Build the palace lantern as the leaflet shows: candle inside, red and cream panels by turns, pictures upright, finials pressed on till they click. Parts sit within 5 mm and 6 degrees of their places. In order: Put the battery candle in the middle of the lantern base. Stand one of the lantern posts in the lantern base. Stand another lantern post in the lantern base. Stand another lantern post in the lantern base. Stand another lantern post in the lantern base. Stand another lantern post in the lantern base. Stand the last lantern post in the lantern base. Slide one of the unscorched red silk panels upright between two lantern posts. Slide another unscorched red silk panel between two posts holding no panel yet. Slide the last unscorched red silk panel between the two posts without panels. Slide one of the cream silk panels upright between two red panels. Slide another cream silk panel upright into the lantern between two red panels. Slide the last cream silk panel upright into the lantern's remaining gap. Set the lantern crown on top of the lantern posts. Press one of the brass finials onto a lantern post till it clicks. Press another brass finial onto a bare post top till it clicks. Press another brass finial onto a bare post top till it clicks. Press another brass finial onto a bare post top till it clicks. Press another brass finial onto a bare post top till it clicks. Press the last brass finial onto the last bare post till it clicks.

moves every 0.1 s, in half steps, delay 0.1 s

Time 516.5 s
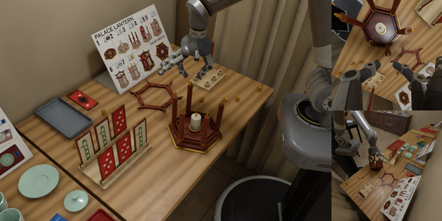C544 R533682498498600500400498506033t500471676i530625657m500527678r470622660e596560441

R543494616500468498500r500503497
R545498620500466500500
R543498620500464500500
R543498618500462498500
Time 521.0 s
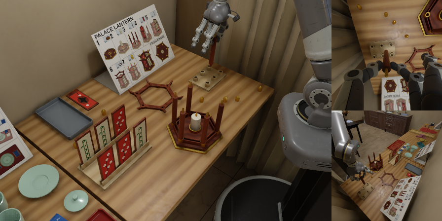C544 R557676539499600500425499434016t500478675i530598676m500517677r470597675e597564463

R485496374i500499500r500498501
R485502374
R485504374
R487508376i500498501r500498500
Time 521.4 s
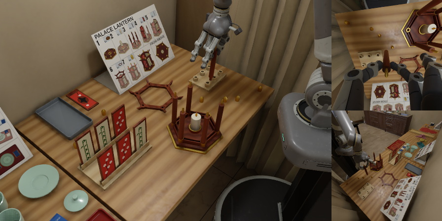C544 R554677512499600500425500434016t500478675i530597676m500517677r470596676e608557448

R487514378
R487524384
R488536392
R492546418
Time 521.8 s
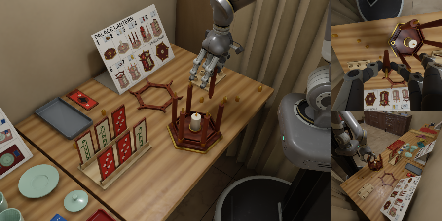C544 R551683487499600500425500434016t500478675i530595677m500517677r470594676e615554441

R496546456
R498534484
R500514496
R500502500
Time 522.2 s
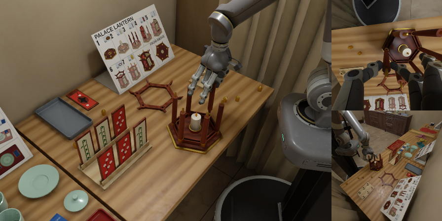C544 R551689483500600500425500434016t500478675i530595677m500517677r470594676e612555441

hold
hold
hold
hold
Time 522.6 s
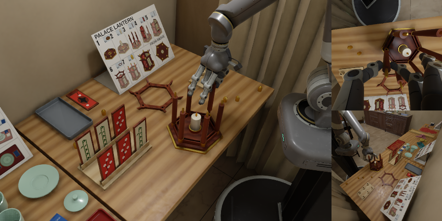C544 R551689483499600499425499434016t500478675i530595677m500517677r470594676e612555441

R500504500
R500508498
R500510498
R500510498
R500510500
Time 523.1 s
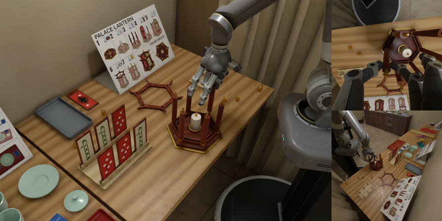C544 R551691483499600500425499433016t500478675i530595677m500517677r470594676e610555441

R500510500
R500510500
R500512500
R502512500
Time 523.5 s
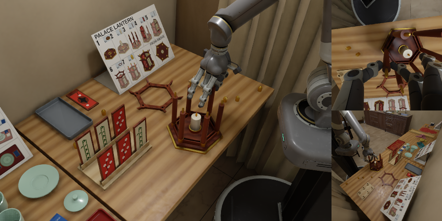C544 R551694483499600499425499434016t500478675i530595677m500517677r470594676e608556442

R500510500
R500508500
R500510500
R500510500
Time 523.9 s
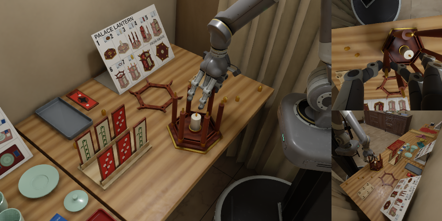C544 R551696483499600499425499434016t500478675i530595677m500517677r470594676e607556443

R500510500
hold
hold
hold
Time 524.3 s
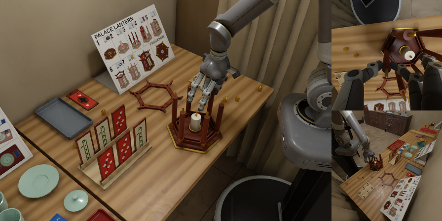C544 R551698483499600499425499434016t500478675i530595677m500517677r470594676e606557443

Rt500505499m500493498
R500500500t500502499m500497499
Rt500499500m500501500
Rt500498500m500502500
Rt500496500m500503500
Rt500496500m500504500
Ri500504498m500505500r500504498
Ri500517491r500517491
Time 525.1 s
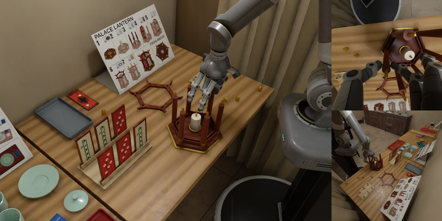C544 R551698483499600499425499434025t500474675i530595676m500522678r470595676e606557443

Ri500517491m500503500r500520489
Ri500516490r500516490
R500498500t500503500i500517487m500496500r500517488
R500486500t500501500i500512490m500496499r500511491
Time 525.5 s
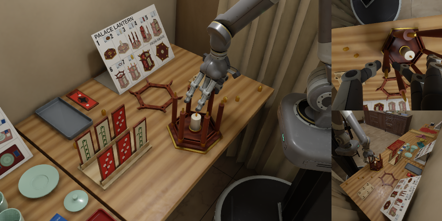C544 R551698483499600499425499434029t500473675i530613667m500525678r470614665e606556443

R500468500t500504499i500504497m500492498r500503498
R500446500t500499500i500503497m500499500r500502498
R498432500t500502500i500503497m500497500r500503497
R484436496498506500500t500501501i500505496m500501501r500506494
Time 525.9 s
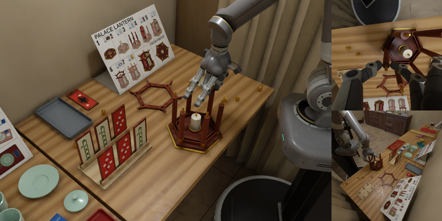C544 R551689483499600500425499433021t500475675i530620661m500520677r470619662e614554440

R462450490498514500500t500501500m500499500
R430466480498526500500t500504499i500501499m500494498r500502498
R404478472498536500500t500501500i500502498m500499500r500505495
R392486470498542502500t500503499i500499501m500496499r500504497
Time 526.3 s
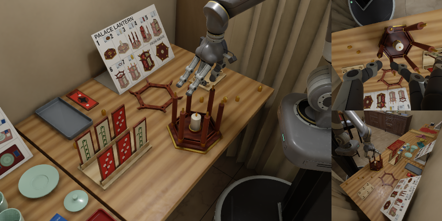C544 R540679480498600499416498446016t500477675i530623659m500517677r470619662e610555440

R388492468498548502500t500500501i500502498m500504502r500506494
R388494466500552504500r500505496e426522490
R386498467500554504500r500504497e426526484
R386500467500554506500i500503497e424530484
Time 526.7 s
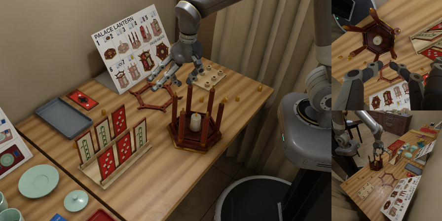C544 R515677473497600499402497481018t500478676i530622659m500519678r470624658e593560438

R388500471500556506500m500501500
R388502470500556506500
R386508467500554506500
R386514467502550504500
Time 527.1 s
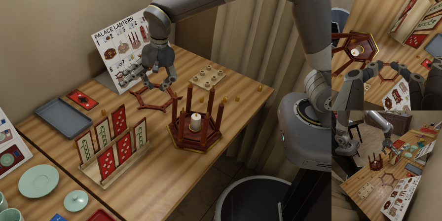C544 R486677464494600502404494529020t500477676i530622659m500520678r470624658e576569434

R388520471502546504500
R398530474502542506500
R412540476502534506500
R440544484500522504500
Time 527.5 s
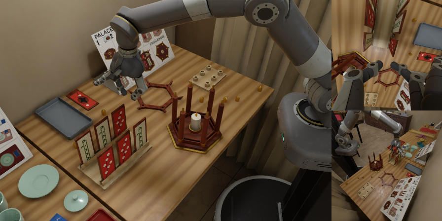C544 R464684458494600505418492557020t500477676i530622659m500520678r470624658e558585429

R470540494500514504500
R490522502
hold
hold
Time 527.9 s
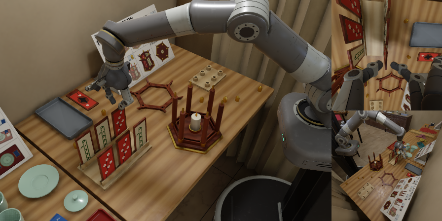C544 R460689457493600505422491563020t500477676i530622659m500520678r470624658e555589428

hold
R500500502500500500500
hold
R500512502
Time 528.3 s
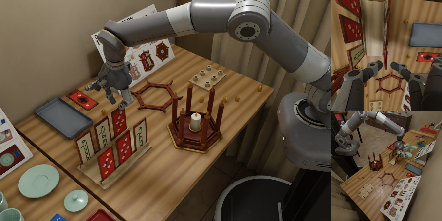C544 R460689457493600505422491563020t500477676i530622659m500520678r470624658e555589428

R500530504
R500542502
R500542502
R502530500t500505500i500503498m500495500
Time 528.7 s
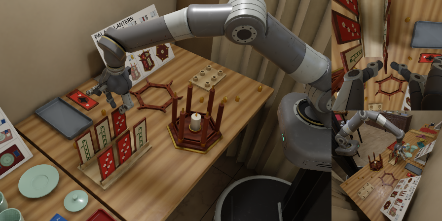C544 R460698458493600505422491562020t500477676i530622659m500520678r470624658e553592429

R500514500
Rt500505500m500495500
Rt500505500m500495500
Rt500505500m500495500
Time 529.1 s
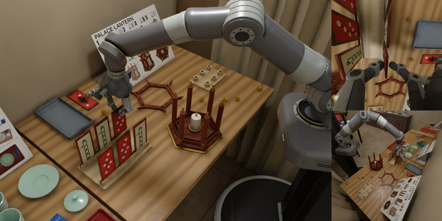C544 R459699458493600505422491563008t500483676i530624657m500514678r470624658e552592429

Rt500505500m500495500
Rt500505500m500494500
Rt500501499m500497499
Rt500503498i500497502m500493497r500499500
Rt500506497i500493506m500489495r500496504
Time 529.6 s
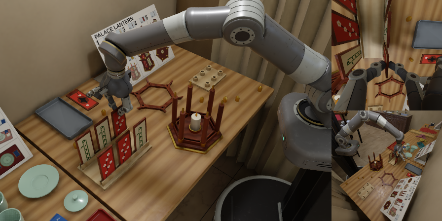C544 R459699458493600505422491562003t500485676i530624657m500511679r470623659e552592429

R500494500t500508496i500493506m500488494r500492507
R502480500t500508497i500492506r500492506
R502462500t500508497i500492506m500489495r500492506
R502446500i500492506r500493505
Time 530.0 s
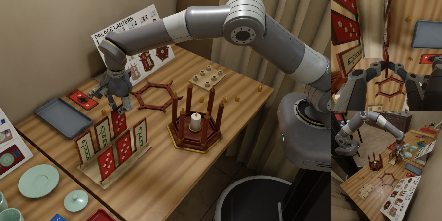C544 R460696458493600505422491562001t500486675i530616664m500510678r470614666e553591429

R516442500i500492505r500492505
R542452502i500492505
R570464504500490498500i500492505r500495503
R596476506500474498500i500492505r500495503
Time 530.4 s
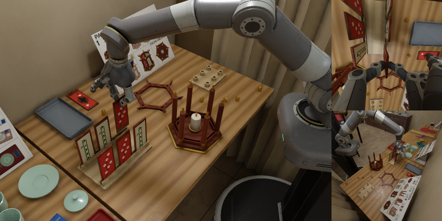C544 R466685458493600505422491562001t500486675i530606670m500510678r470606671e562581428

R606488506500456500500i500492504r500495503
R602494506500442500500
R594498506500434498500i500495502
R588502506500432498500
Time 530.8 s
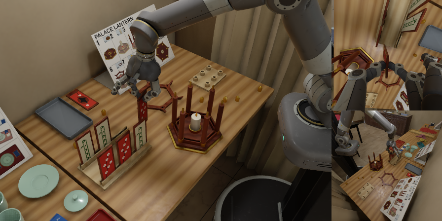C544 R488682459490599502405490529001t500486675i530598675m500510678r470601674e581566433

R586504506500434498500
R588506504500438498500
R574512504500452498500
R550518504500472498500
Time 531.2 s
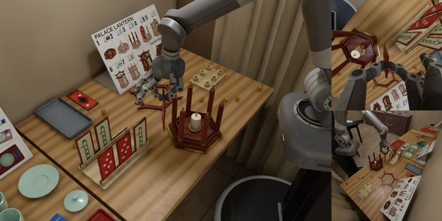C544 R507683460490599498402490480001t500486675i530596676m500510678r470601674e594560437

R526516502500488498500
R510508500500496498500
hold
hold
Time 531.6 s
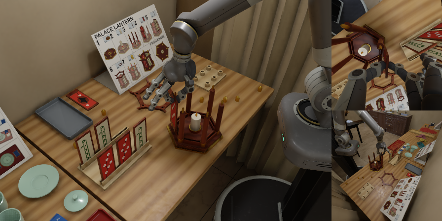C544 R513686460491600497405490471001t500486675i530596676m500510678r470601674e595559437

hold
R510504504
R522508506
R522516506500502500500
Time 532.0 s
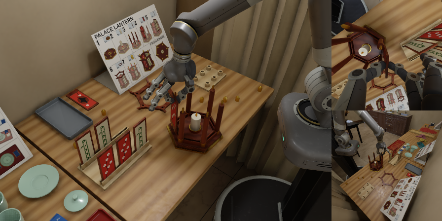C544 R514687461491600497405491471001t500486675i530596676m500510678r470601674e596559438

R514522504
R506524502
R504522500
R502518500
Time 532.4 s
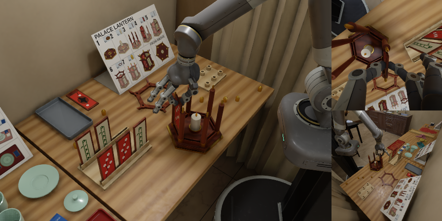C544 R517692461491600497404491472001t500486675i530596676m500510678r470601674e595560438

R500518500
R500518500
R500518500
R500510500
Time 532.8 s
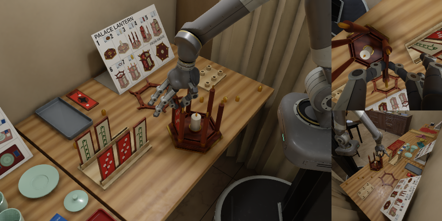C544 R517696461491600498404491472001t500486675i530596676m500510678r470601674e592561439

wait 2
R500500500t500506498i500499501m500492497
Rt500502499i500499500m500497499
Rt500499500i500500499m500501500
Rt500498500i500501500m500502500
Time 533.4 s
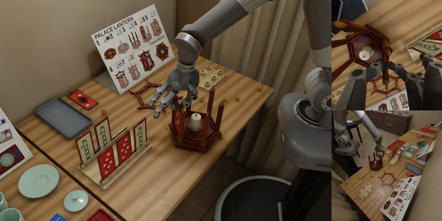C544 R517696461491600498404491472005t500485676i530596675m500513678r470601674e592561439

Rt500496500m500503500
Rt500495500m500504500
Rt500494500i500513493m500506500r500511493
Rt500496500i500520488r500517488
Ri500520487r500518487
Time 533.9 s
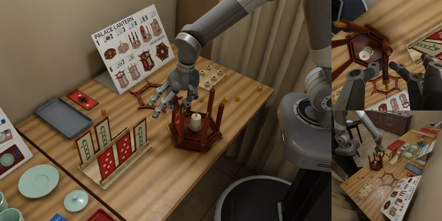C544 R517697461491600498404491472016t500479676i530611668m500518678r470612667e592561439

Ri500514490r500514490
R500498500t500498500i500510492m500502500r500509493
R500486500i500507494
R500470498500498500500r500502498
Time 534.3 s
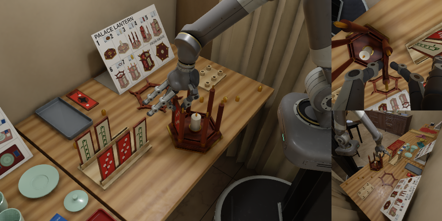C544 R517695461491600498404491472019t500478676i530622659m500520678r470623658e593560439

R496454496500494500500
R486448490500486500500r500501499
R462456468500468498500i500501499
R442470450500450498500e472512488
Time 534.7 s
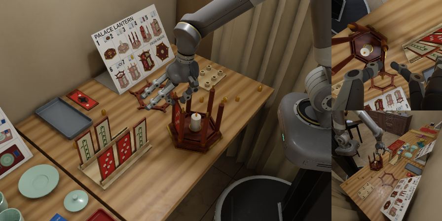C544 R513685458491600496409491459020t500477676i530624657m500520678r470624657e596559438

R430482440500440498500
R428488438500434500500
R432494442500432500500
R436496446498432500500
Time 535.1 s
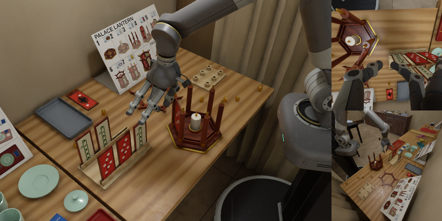C544 R498682445495600493440492421020t500477676i530625657m500520678r470625657e586564436

R436498446498432500500
R438500448500432502500
R440500448500432502500
R440500448498432502500
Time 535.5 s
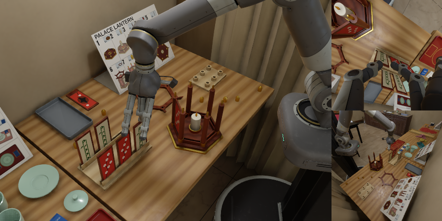C544 R484682433500600492488492401020t500477676i530625657m500520678r470625657e574571437

R438502448498432502500
R436504448500434500500
R434506442500432500500
R432510438500432502500
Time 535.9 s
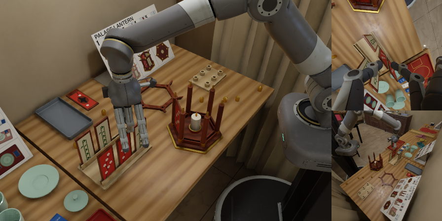C544 R470682420505600492541491409020t500477676i530625657m500520678r470625657e560583436

R430516438500436502500
R432522440500444502500
R450530456500460502500
R470530476500476502500
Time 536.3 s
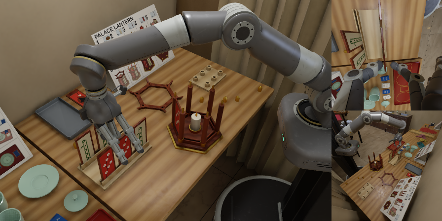C544 R456687408507600494574491434020t500477676i530625657m500520678r470625657e547601430

R488516490500488502500
hold
R500500500
hold
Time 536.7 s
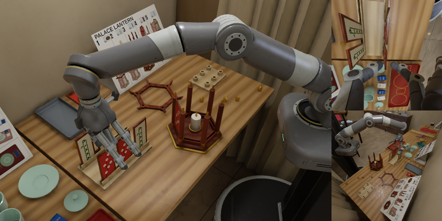C544 R454689407507600495578491438020t500477676i530625657m500520678r470625657e545604429

R500502500
R500518500
R500536502
R500544504
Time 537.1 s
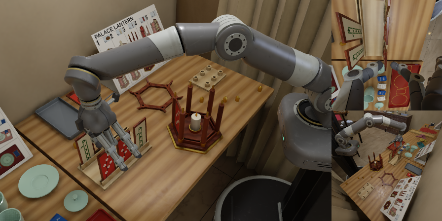C544 R454695407507600495578491438020t500477676i530625657m500520678r470625657e544605429

R500538502t500504500m500495500
R500522500t500505500
Rm500495500
Rt500505500m500494500
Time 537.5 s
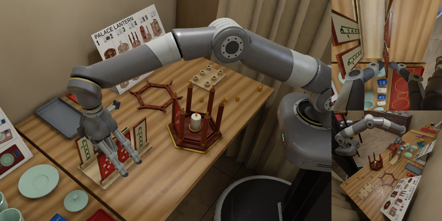C544 R454699407507600495578491438012t500481676i530625657m500516678r470625657e544607429

Rt500505500m500494500
Rt500505500m500494500
Rt500505500m500494500
Rt500501500m500497499
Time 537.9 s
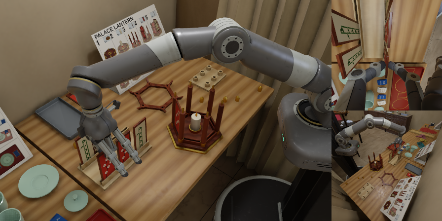C544 R454699407507600495578491438003t500485676i530625657m500511679r470625657e544606429

Rt500503498i500497503m500493496r500497503
Rt500506497i500493506m500488494r500493506
R500498500t500507496i500493506m500488494r500493506
R500484500t500508497i500492506r500492506
R500466500i500492506r500492506
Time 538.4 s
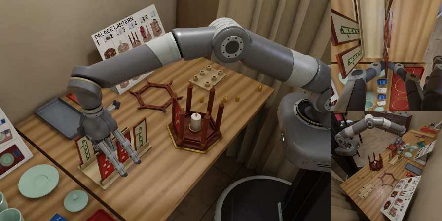C544 R454697407507600495578491438001t500486675i530618663m500510678r470618663e544606429

R502440500500502500500i500492506r500492506
R502418502500506500500i500492505r500492505
R500396502500510500500i500492505r500492505
R500382500500512498500i500492505r500492505
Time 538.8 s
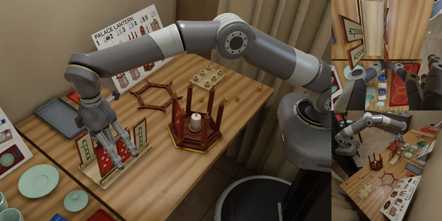C544 R454683408506600495576492435001t500486675i530609669m500510678r470609669e547601429

R502376500500514498500i500492505r500492505
R506378502500518500500i500492504r500493504
R520384510500518500500
R538394520500518498500
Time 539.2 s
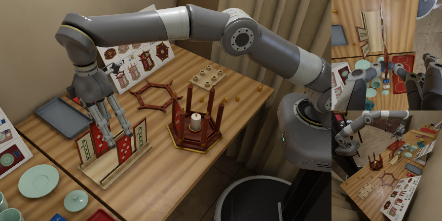C544 R456653408505600493566492426001t500486675i530598675m500510678r470600675e550596427

R554428530500518498500i500496502r500498501
R564464536500516498500
R568480538500514498500
R576486542500514498500
